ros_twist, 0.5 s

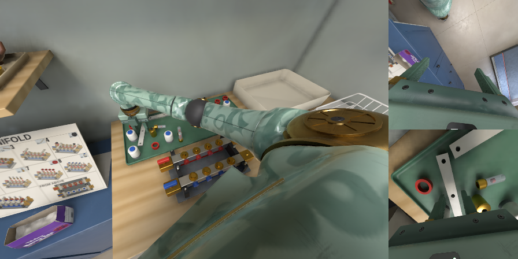R 582 -137 923, -1 -2 -100, -58 -81 2, 38. L 204 463 1123, 0 1 -100, -50 87 0, 110. Base. Head -42 50. Camera 110 -51 1409, 48 -43 -77, -67 -74 0

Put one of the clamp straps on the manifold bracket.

right_twist: {linear: {x: 0.001, y: 0.000, z: -0.005}, angular: {x: 0.00, y: 0.00, z: 0.00}}
right_gripper: {position: 0.035}
left_twist: {linear: {x: 0.000, y: 0.000, z: 0.000}, angular: {x: 0.00, y: 0.00, z: 0.00}}
left_gripper: {position: 0.110}
cmd_vel: {linear: {x: 0.000, y: 0.000}, angular: {z: 0.000}}
head: {pan: 0.00, tilt: 0.00}
